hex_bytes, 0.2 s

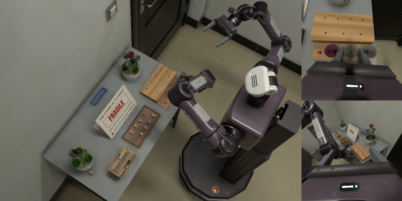R 368 1423 1015, -79 38 -48, -47 13 87, 110. L 213 1734 890, -53 76 37, 58 0 82, 47. Base. Camera 2565, 3 91 41, 100 -3 0

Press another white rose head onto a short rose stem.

800800800800800800000800800800800800800C0C800800800
